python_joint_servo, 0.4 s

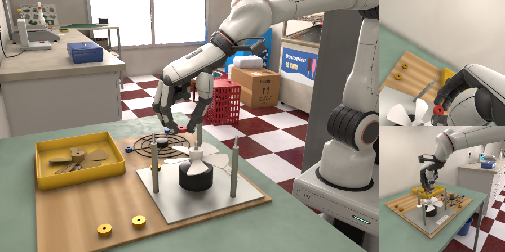R joints 20 -9 108 -29 48 10, 565 -213 983, 5 -7 -100, 82 -57 8, 17, tips 22 48 176, 33 87 177, 9 87 178, -14 61 81, -31 59 74. Torso joints 316. Base. Camera 1065 313 1272, -65 -66 -37, -71 70 0
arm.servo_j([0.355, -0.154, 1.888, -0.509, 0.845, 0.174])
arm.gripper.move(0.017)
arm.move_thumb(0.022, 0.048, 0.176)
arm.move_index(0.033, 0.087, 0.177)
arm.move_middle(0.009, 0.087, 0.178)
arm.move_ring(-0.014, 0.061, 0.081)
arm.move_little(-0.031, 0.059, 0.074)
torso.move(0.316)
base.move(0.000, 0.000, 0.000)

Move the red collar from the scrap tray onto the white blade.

arm.servo_j([0.288, -0.217, 1.966, -0.565, 0.873, 0.243])
arm.gripper.move(0.003)
arm.move_thumb(0.021, 0.052, 0.175)
arm.move_index(0.033, 0.085, 0.176)
arm.move_middle(0.009, 0.082, 0.176)
arm.move_little(-0.030, 0.059, 0.074)
